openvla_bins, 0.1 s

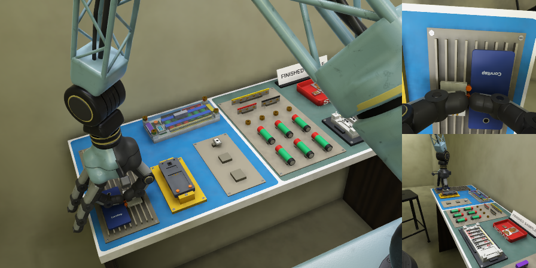R -174 148 883, 6 78 63, -91 30 -28, 0, tips 0 -13 158, 30 109 169, 0 10 160, -30 110 168. Base. Camera 670, -7 -78 -62

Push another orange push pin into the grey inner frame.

128 126 126 128 128 128 0 128 128 128 128 127 129 128 128 128 128 127 129 128 128 128
